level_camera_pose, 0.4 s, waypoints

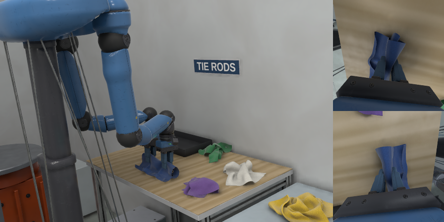R -56 637 1710, -7 100 -6, -80 -9 -59, 22. L -139 638 1820, -8 100 -6, 80 10 60, 21. Base. Camera 1544, -2 22 98, 100 9 0
R486659678493600494420491441022 L465659705492600494580510560021 B500500500

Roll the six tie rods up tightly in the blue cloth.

R486659678493600494420491441021 L465660705492600495580510560022
